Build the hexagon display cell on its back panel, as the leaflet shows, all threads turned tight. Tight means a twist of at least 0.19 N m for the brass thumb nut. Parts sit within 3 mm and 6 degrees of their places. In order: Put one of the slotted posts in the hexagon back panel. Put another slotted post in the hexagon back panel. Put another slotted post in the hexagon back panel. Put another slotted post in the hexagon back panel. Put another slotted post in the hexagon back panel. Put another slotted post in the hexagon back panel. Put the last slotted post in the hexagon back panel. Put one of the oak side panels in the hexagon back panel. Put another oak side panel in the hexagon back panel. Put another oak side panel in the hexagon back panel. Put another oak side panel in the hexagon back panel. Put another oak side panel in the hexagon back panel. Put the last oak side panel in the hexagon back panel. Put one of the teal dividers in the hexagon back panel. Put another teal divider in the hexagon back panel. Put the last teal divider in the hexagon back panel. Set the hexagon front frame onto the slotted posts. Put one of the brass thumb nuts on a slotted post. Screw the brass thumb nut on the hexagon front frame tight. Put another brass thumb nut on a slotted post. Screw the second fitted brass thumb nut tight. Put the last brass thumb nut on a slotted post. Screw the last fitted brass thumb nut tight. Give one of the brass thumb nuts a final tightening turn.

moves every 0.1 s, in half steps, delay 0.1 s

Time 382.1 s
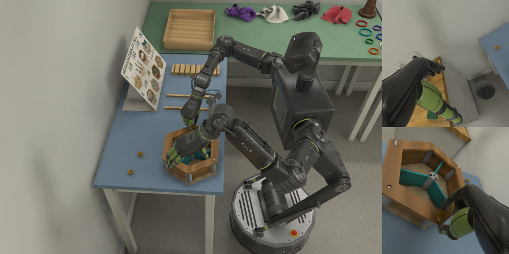C547 R492807537501600500443500418016t508524624i522566625m507545569r490542562l478541555e535758628 L490725428500600500600500510096t515512623i521394624m504394625r487393622l472396602e569725408

Rt500510500i501491499
Rt508514499i494486497
Rt512516498i491484495
Rt514510499i493487495
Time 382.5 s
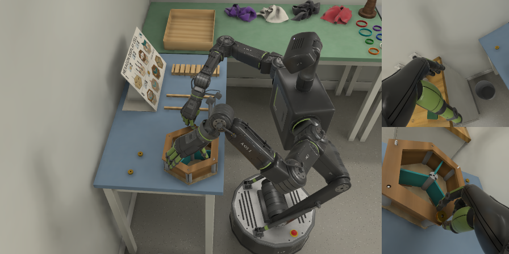C547 R492807537501600500443500418002t502534625i530557625m507545569r490542562l478541555e535758628 L490725428500600500600500510096t515512623i521394624m504394625r487393622l472396602e569725408

Ri494488495
Rt514510497i494488494
Rt513512497i493487494
Rt513513496i493486494
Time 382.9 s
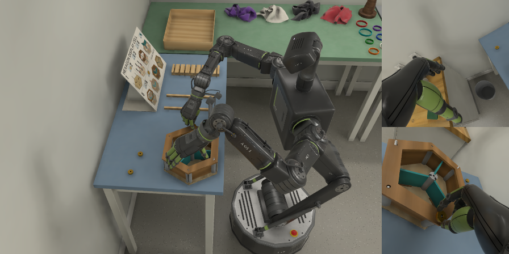C547 R492807537501600500443500418005t505532625i527559626m507545569r490542562l478541555e535758628 L490725428500600500600500510096t515512623i521394624m504394625r487393622l472396602e569725408

Rt513515495i494486493
Rt513516495i495485494
Ri496484494
Rt510518494
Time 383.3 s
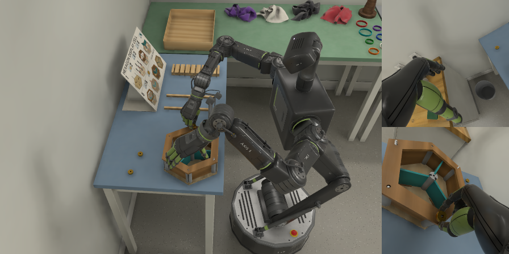C547 R492807537501600500443500418010t510529625i520562625m507545569r490542562l478541555e535758628 L490725428500600500600500510096t515512623i521394624m504394625r487393622l472396602e569725408

Rt502499499i498501499
Rt500496499i500504499
Rt499495500i500504500
R503498500t495497500i504502500
